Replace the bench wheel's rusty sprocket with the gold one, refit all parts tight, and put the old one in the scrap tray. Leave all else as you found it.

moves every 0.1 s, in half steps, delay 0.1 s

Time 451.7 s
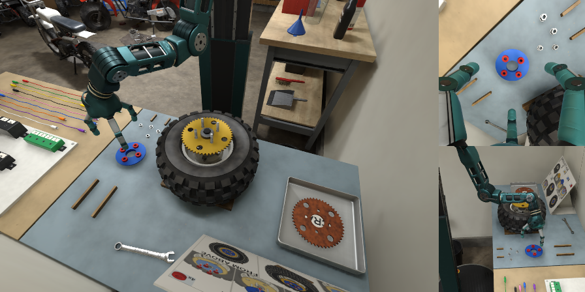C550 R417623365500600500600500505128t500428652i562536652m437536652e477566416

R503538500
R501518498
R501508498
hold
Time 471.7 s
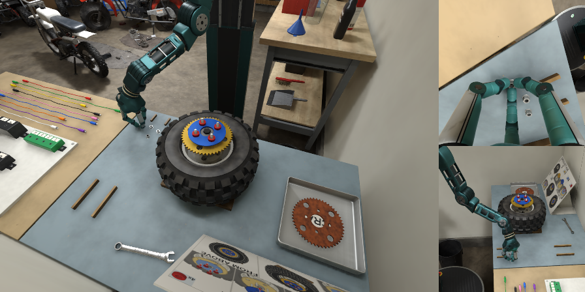C550 R416649404500600500598500517008t500487652i511506652m490506652e477563448

R500486500
R500466500
R501446498
R501432498
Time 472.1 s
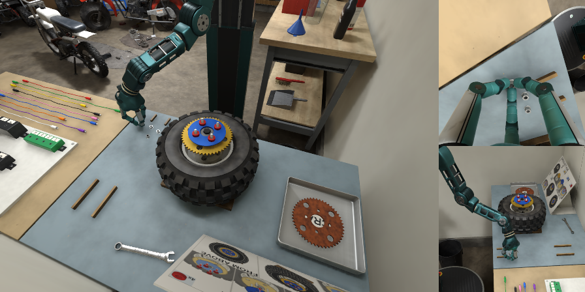C550 R416645404500600500598500517008t500487652i511506652m490506652e479564450

R498412499
R500400500
R500394500
R501394498
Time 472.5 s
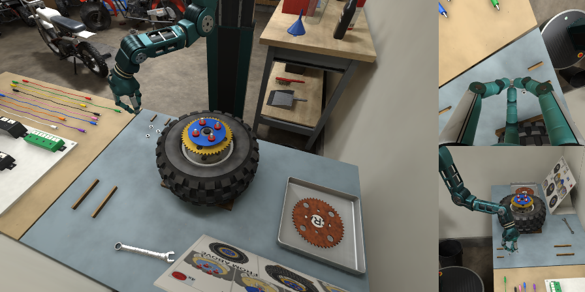C550 R417627404500600500598500517008t500487652i511506652m490506652e482566453

R506396492
R519398484
R533406473
R544420464501496498500
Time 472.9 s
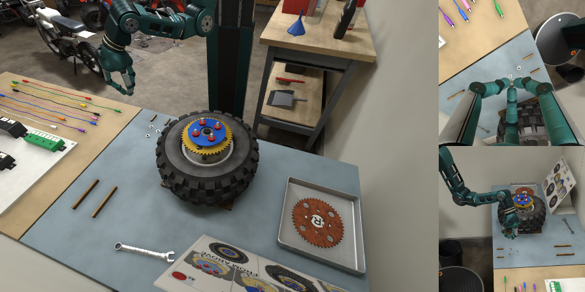C550 R419604403500600500598500518008t500487652i511506652m490506652e481565451

R548442459501482498500
R549460458501468498500
R557476454501464498500
R568484448500464500500
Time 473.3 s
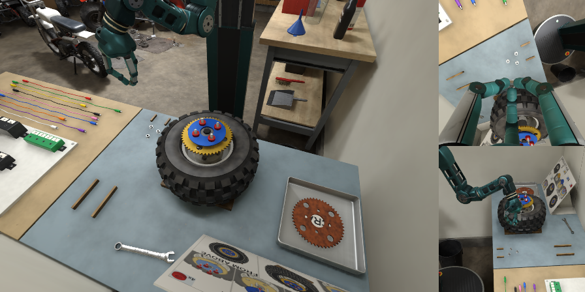C550 R429590394500600500595500530008t500487652i511506652m490506652e482564445

R576492441500464500500
R583498437498464499500
R584500432498466499500
R584502432498466499500
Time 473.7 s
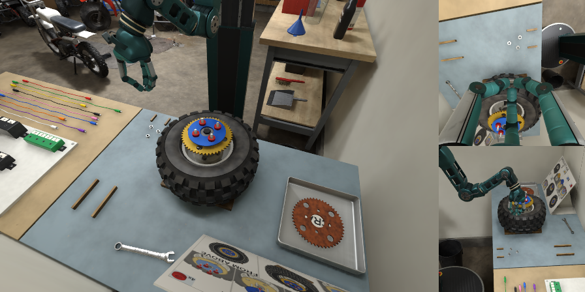C550 R446588382499600500583500555008t500487652i511506652m490506652e487564442

R584502435500466497500
R583502437500466500500
R584502435500466500500
R584500435498466499500
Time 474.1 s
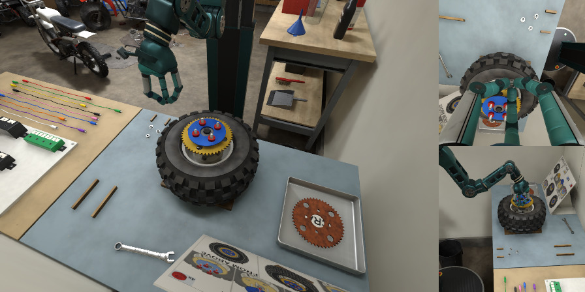C550 R464588367499600501566500575008t500487652i511506652m490506652e493562436

R584500435498466499500
R581500435498466499500
R577500440498468499500
R568502448498472499500
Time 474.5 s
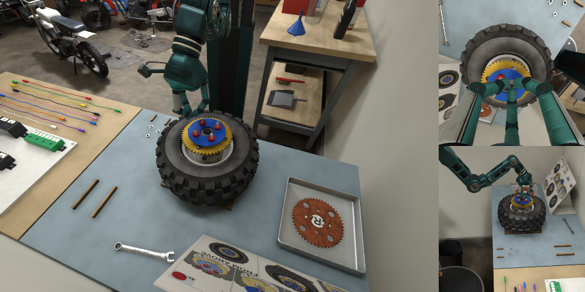C550 R483589352499600501544500590008t500487652i511506652m490506652e498558428

R547500464498482499500
R528500479498490499500
R513500490498494499500
R504500495
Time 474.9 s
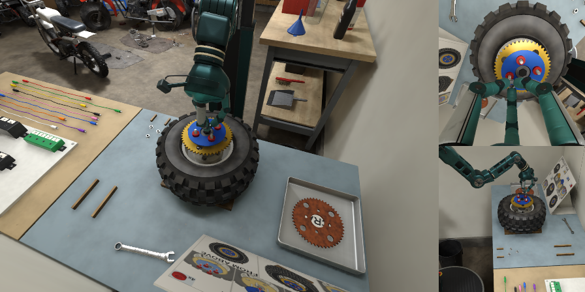C550 R494589344500600500530500595008t500487652i511506652m490506652e502555422

R501500498
R501500498
hold
hold
hold
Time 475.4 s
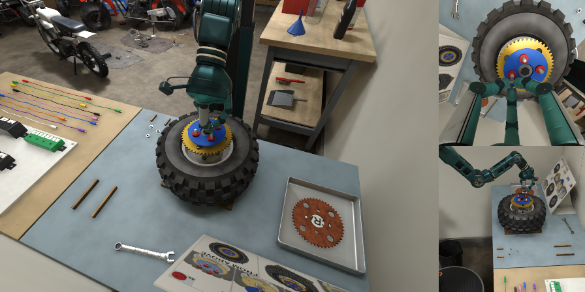C550 R495589343500600500529500596008t500487652i511506652m490506652e502554422

R499512502500494500500
R500524503500490500500
R502526501500490500500
R500520500
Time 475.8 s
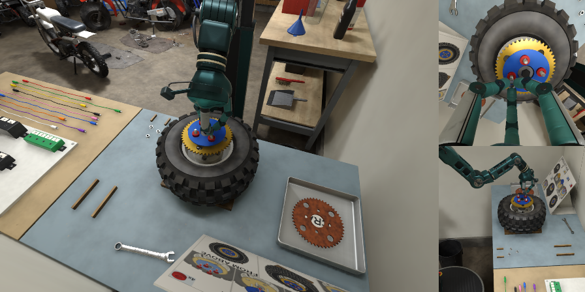C550 R495592343500600500524500597008t500487652i511506652m490506652e502555423

R500516500500508500500
R500514500500518500500
R500512500500524500500
R500512500500524500500
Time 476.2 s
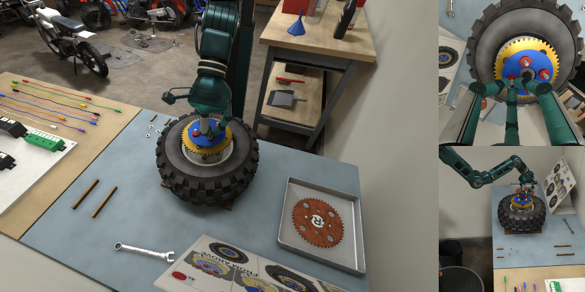C550 R495595343500600500531500595008t500487652i511506652m490506652e502556424

R500512500500518500500
R498504499500510500500
hold
hold
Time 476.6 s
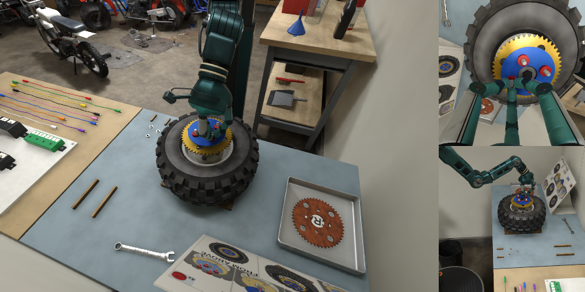C550 R495597343501600500542500591008t500487652i511506652m490506652e503556423

R498500499500506500500
R498502499500514500500
R498500499500524500500
R500500500502536501500
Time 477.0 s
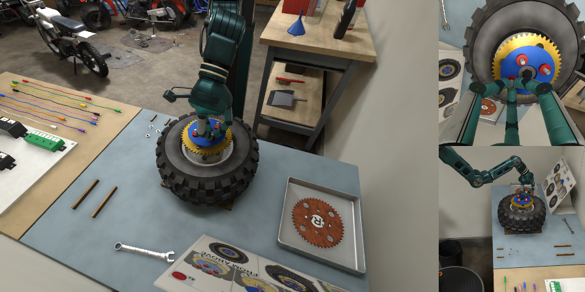C550 R495597343501600500548500587008t500487652i511506652m490506652e503555423

R500502500502558501500
R499502502500580500500t500508497m512494493
R499500502500590500500
R500502500502592501500
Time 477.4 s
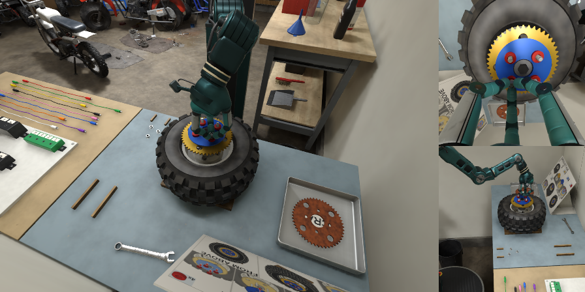C550 R495597343501600500584500554008t500487652i510506652m490506652e506552419

R498502499502592501500
R500500500502592501500
R499500502500592500500
R497502500500586500500
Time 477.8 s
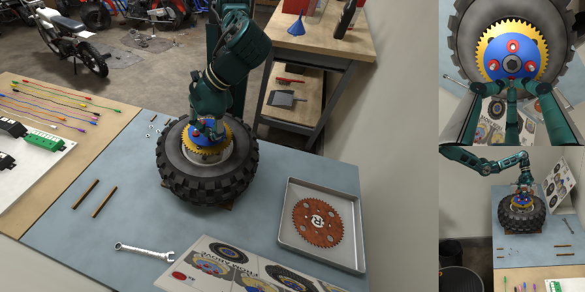C550 R495597343500600500599500486008t500487653i510506652m490506652e508541408

R499500502502568501500
R499500502500546500500
R499500502501528498500
R499500502501514498500
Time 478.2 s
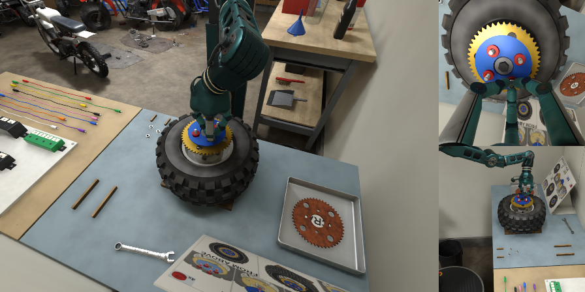C550 R495597343499600500583501444008t500487653i511506652m490506652e507529399

Ri489494494m513494493
Rm513494493
R499500502498500499500m513494493
Rm513494493
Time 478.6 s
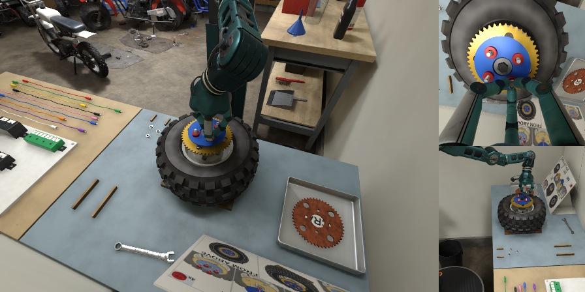C550 R495597343499600500580501440008t500487653i511506652m490506652e507525397

Rm513494493
Rt500506497i491496495m510496495
R499502502501494498500t500502499i497498498m503498498
R498502499501490498500t500499500i501500500m499500500
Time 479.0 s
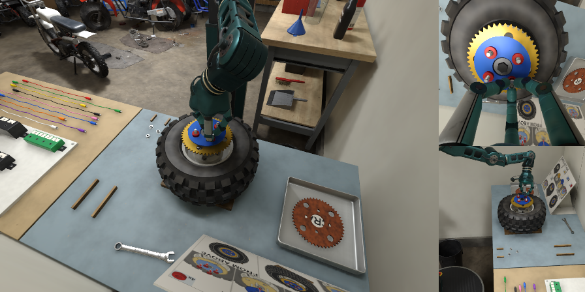C550 R495597343499600500580501440008t500487653i511506652m489506653e507526397

R498502499498478499500t500498500
R500502500498462499500t500498500i501501500m499501500
R500502500498434499500t500498500i502501500m498501500
R501500498498406499500t500495500i505503500m495503500
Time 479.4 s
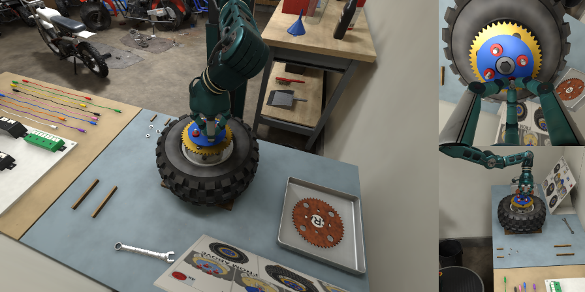C550 R495597343500600500592500460013t500485653i513508653m487507653e507531400

R500500500500394500500t500495500i505503500
R500500500499394502500i503502500
R502500501497394500500
R499500502498394499500
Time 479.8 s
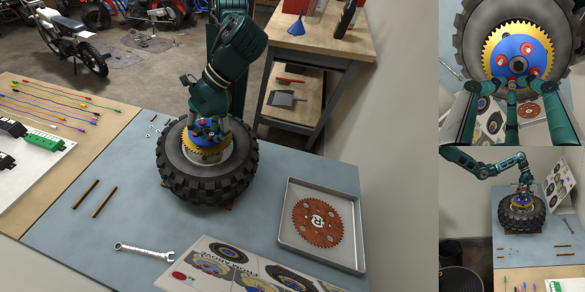C550 R495597343500600501593500537023t500480653i518510653m483510653e508547413

R499500502500394500500
R497500500500398500500
R498500499498422499500
R499500502498450499500
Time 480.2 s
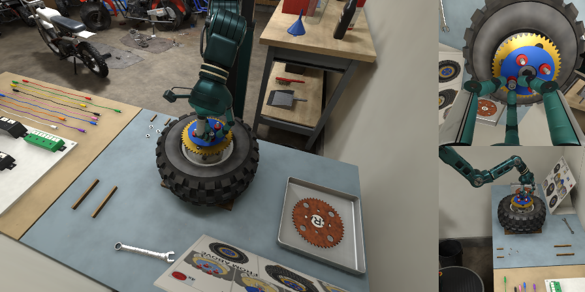C550 R495597343500600501541500591024t500480653i518510653m483510653e504555422

R499502502500472500500
R500502500500486500500
hold
hold
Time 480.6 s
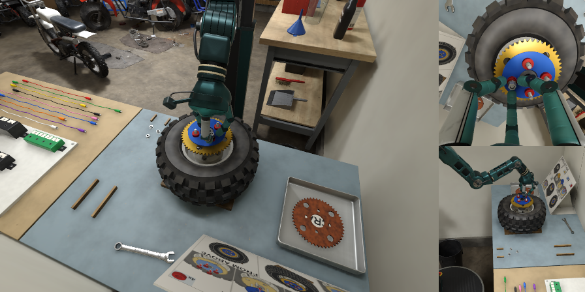C550 R495597343500600500522500597024t500480653i518510653m483510653e502556424

R500500500500502500500t500503500i497498500m503498500
R500500500500504500500t500505500i495497500m505497500
R500500500500504500500t500505500m505497500
R500500500500504500500t500505500i495497500m506497500
